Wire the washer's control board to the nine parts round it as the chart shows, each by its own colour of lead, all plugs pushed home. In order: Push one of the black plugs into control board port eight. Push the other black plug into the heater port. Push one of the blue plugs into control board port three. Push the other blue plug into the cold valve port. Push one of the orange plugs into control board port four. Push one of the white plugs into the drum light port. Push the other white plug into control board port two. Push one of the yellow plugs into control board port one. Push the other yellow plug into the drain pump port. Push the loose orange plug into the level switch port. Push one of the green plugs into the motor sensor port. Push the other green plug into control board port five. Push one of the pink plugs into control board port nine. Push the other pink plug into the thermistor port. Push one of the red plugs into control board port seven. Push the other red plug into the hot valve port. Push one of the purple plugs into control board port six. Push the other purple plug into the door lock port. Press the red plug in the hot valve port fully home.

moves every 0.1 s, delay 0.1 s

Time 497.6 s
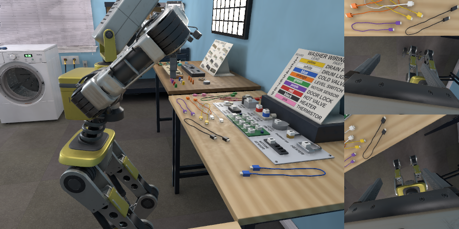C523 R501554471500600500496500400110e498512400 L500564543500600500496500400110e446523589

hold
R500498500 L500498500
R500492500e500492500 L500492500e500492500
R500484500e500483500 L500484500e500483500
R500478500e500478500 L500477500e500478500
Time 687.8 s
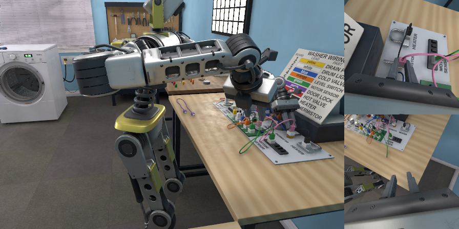C523 R556564395538581544576500435028e464530366 L634618488514575435402500480017e570557564

L500518496
L500516497502499500500
L499510500501499500500
L499503502500500500500
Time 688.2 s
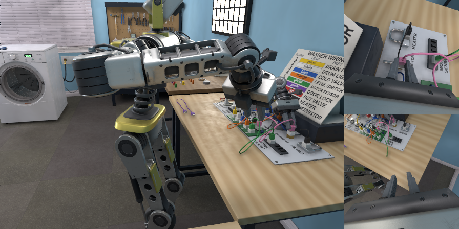C523 R556565395538581544576500435028e464530366 L634619487513575435402500481017e570557562

L499502502500500500500
hold
hold
hold
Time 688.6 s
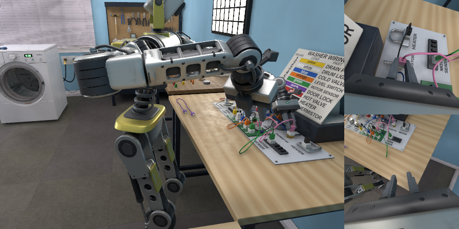C523 R556565394538581544576500435028e464530366 L634619487513574434402500481017e570557564

L499501501493500499500
L499500501487500498500
L499501501491498499500
L499501500498497500500e499500505
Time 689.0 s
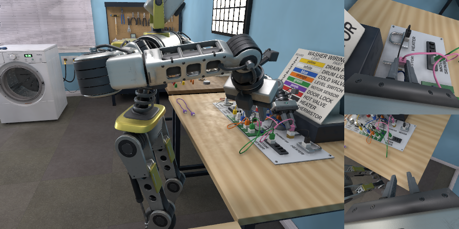C523 R556565395538581544576500435028e464530366 L634619488515566426402500480017e568561566

L499502499500501500500e502498499
L499502499500506500500
L499504499500502501500
L499506498501496501500
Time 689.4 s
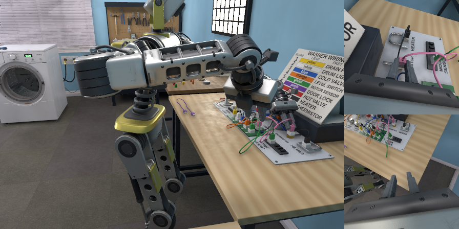C523 R556565395538581544576500435028e464530366 L633619488514565425402500482017e568561566

L500510497502498500500
L500513497502503501500
L500513497
L499512497501500501500
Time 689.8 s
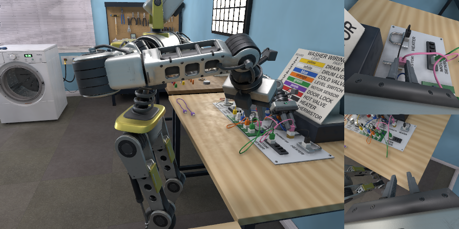C523 R556564395538581544576500435028e464530366 L634619488514566426402500481017e568561565

L499507499500499500500
L499503500499500500500
L499502500
hold
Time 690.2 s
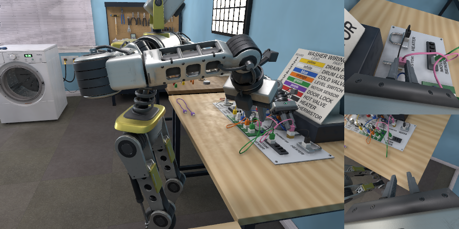C523 R556565394538581544576500435028e464530366 L634619488515565426402501481017e568562567

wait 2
L500501500500500501510
L500500500501500501503
L500500500506500501500
L500498500510500502500
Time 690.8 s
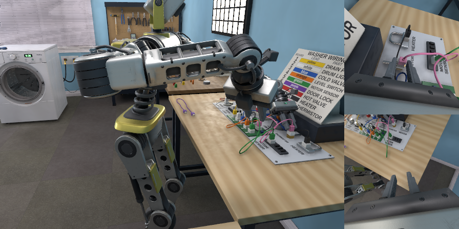C523 R556565394538581544576500435028e464530366 L633619488515566426402500480020e568561567

L499497501512500503500
L500498502511500503500
L500499501507500502500
hold
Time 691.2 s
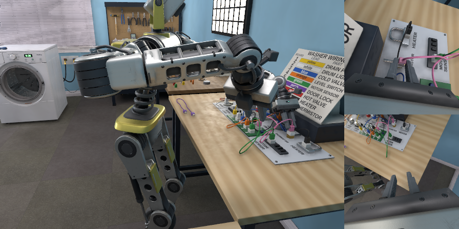C523 R556565394538581544576500435028e464530366 L633618488512577438402500480020e571555564

hold
L500500501500500500480
hold
hold
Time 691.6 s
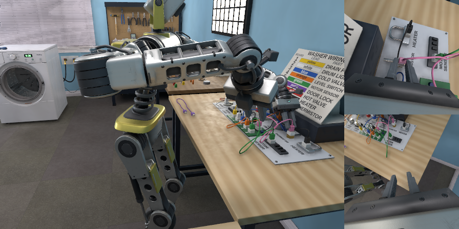C523 R556565394538581544576500435028e464530366 L633618488512579440402500480017e571554563

hold
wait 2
L501504499501499500500
L501507497502498500500
L501510497502500500500
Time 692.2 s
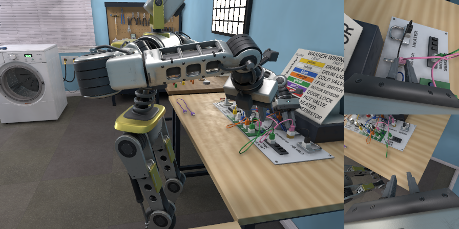C523 R556565395538581544576500435028e464530366 L633618488512579440402500480017e571554563

L500511497502503500500
L500510497
L500509497501500500500
L499504498499499500500
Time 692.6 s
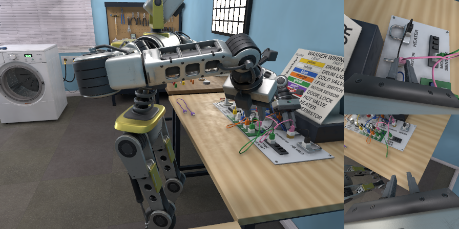C523 R556565395538581544576500435028e464530366 L633619488511580441402500481017e571555561

L499500500
L499499500499500500500
hold
hold
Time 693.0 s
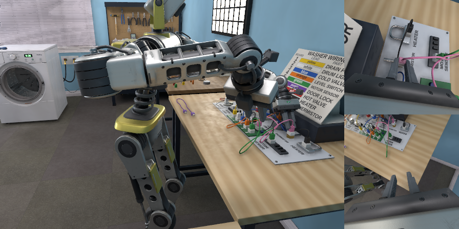C523 R556565394538581544576500435028e464530366 L633619488512579440402500480017e571555563

hold
L499498500500500500511
hold
hold
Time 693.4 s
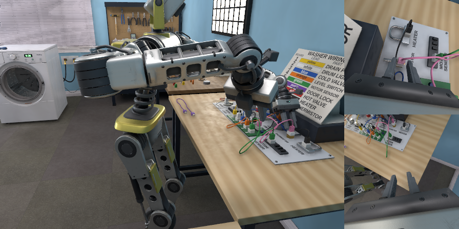C523 R556565394538581544576500435028e464530366 L633618488512579440402500480028e571555563

hold
L500501500
hold
L501501500
L501501500
hold
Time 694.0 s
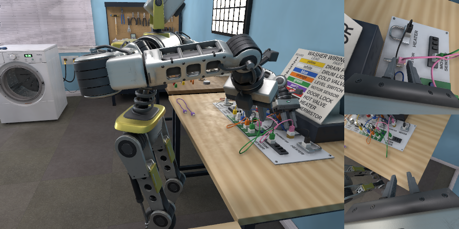C523 R556565394538581544576500435028e464530366 L633619488512579440402500480028e571555563

hold
L498490507511501503500e506480494
L496479515522501505500e510463490
L497476517527500505500e510462481
L497478515526500505500
